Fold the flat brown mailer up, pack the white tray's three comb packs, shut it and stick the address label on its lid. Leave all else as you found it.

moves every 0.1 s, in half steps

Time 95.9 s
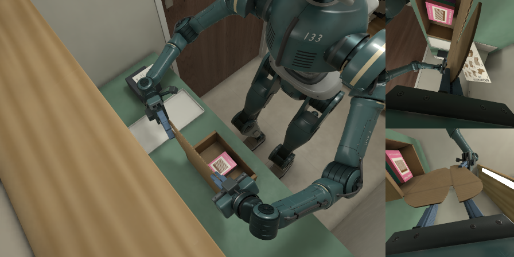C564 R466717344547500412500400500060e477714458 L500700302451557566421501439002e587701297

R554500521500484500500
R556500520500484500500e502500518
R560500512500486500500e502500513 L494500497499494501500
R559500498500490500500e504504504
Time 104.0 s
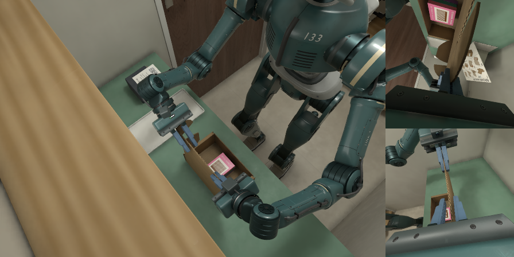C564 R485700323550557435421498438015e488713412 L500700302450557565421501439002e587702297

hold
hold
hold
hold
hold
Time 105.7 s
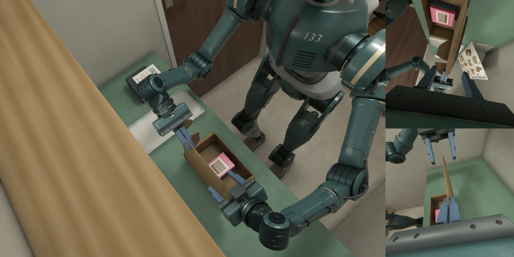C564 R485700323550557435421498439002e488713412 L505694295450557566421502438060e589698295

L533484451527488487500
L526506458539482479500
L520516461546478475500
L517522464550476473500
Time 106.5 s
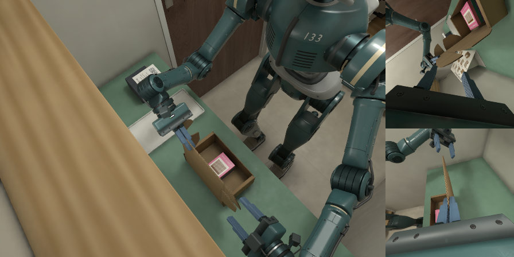C564 R485700323550557435421498439002e488713412 L514700278442526577454568443060e591698294

L508526471547476473500
L505532474547478473500
L501536479547478476500
L495540485547476476500
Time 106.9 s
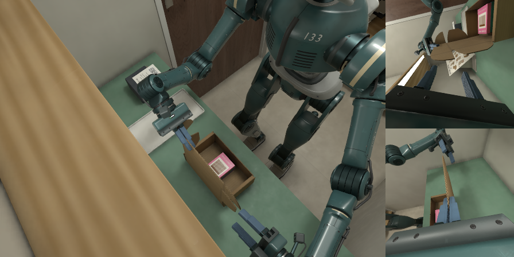C564 R485700323550557435421498439002e488713412 L514708273432511573478591466060e593702296

L494540489549476475500
L489542495549478475500
L483540500545478476500e522538521
L470528526531484485500e520544525
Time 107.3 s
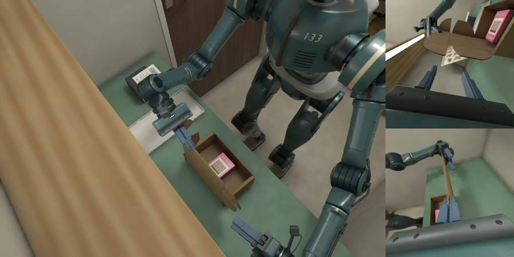C564 R485700323550557435421498438002e488713412 L511716273422501562499600497060e596710300

L458512551514494494500e512540528
L466502542e502522518
L486500517e500508508
hold
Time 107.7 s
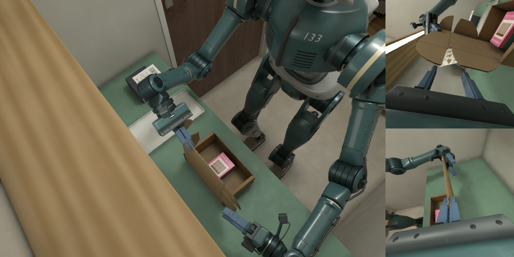C564 R485700323550557435421498438002e488713412 L506717280421500562500600500060e597715304

hold
L512498519500506500500
L524496542500514500500
L534496549500518500500
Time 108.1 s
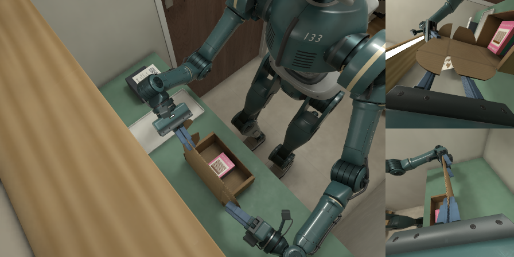C564 R485700323550557435421498438002e488713412 L509716285425500566500600500060e600717305

L535498547500516500500
L531500549500516500500
L526500554500514500500
L514500558500512500500
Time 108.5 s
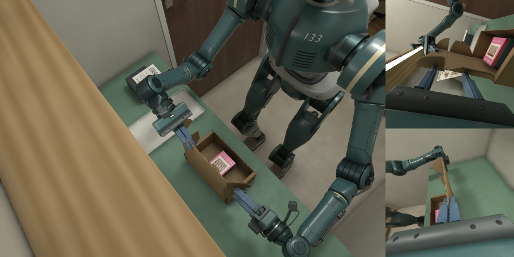C564 R485700324552557437423499436002e488712411 L515716295432500573500600500060e606720307

L499502559
L483502556496500504500
L475502550492492509500
L467502541485488516500
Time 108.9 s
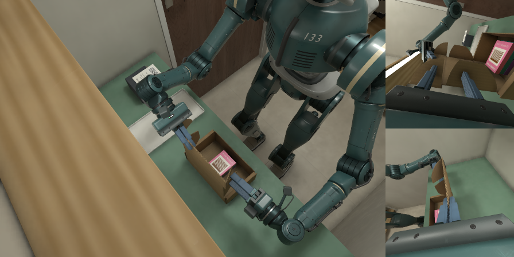C564 R485700324552557436423499437002e488712411 L512716305431500572497600497060e609725312

L461504532477486522500
L460504520470486529500
L462504511465488531500
L463504501465490531500
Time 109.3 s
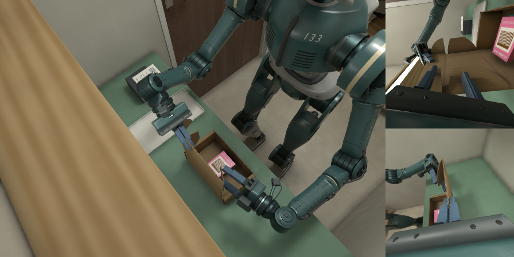C564 R484700324549558435421498439002e488713412 L504717309423501564477593472060e607729317

L467502494470492526500
L479500494481494518500
L487498496
hold
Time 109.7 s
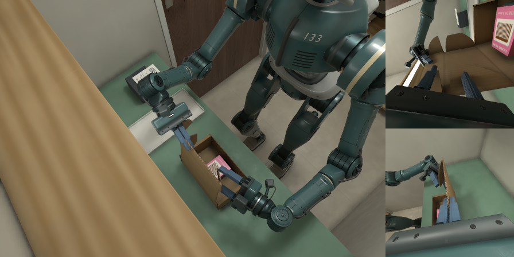C564 R483700323547558433420496441002e488713412 L501718308421501562470587461060e604730319

hold
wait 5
L499496501503500500500
L514494508515506490500
L531494510529510478500e525494488
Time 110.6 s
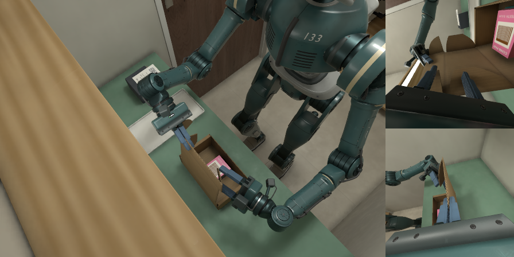C564 R484700323547557433420497440002e488713412 L502718308422501562471588463060e605730318

L542494499533512474500
L546496483530512474500
L549498463526510475500
L551498449522510480500
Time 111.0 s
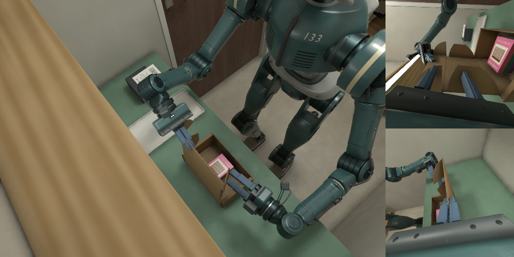C564 R485700323549557435421498439002e488713412 L512717305428501569489599488060e611727314

L554498443519506482500
L558498445517502485500
L565498449510494490500
L567500453504488496500
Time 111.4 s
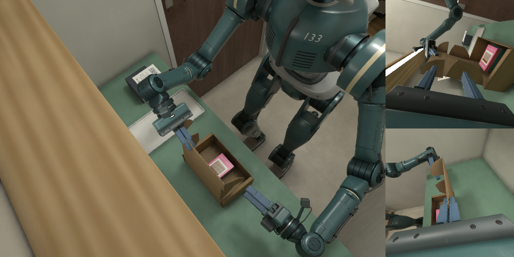C564 R485700323550557435421498438002e488713412 L525716294428500570500600500060e617723309

L543500472
L514500491
hold
hold
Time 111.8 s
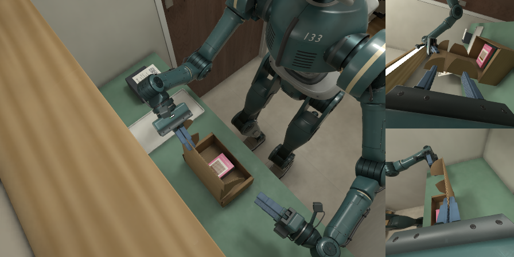C564 R484700323549557435421498439002e488713412 L530716290426500567500600500060e621722309

R522504518490500513500 L503510506497492492525
R545508534481500526500 L505522510495486482500
R555514544477500530500 L506526514495486476500
R555520541477500533500 L505528513496484475500
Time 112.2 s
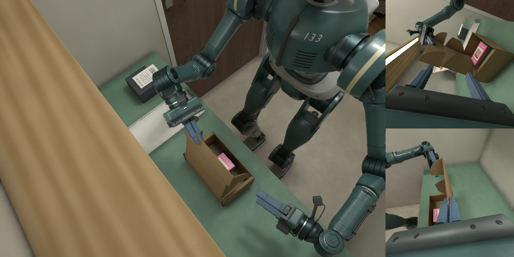C564 R491701328542556429422482440002e493722419 L531719291422508562509600498079e627722311

R551526537478500532500 L505528513495484476500
R551532537478498532500 L506528511495486476500e542486502
R548538534478498532500 L506528511495486476500e540482499
R545542531480498530500 L505528510495484476500
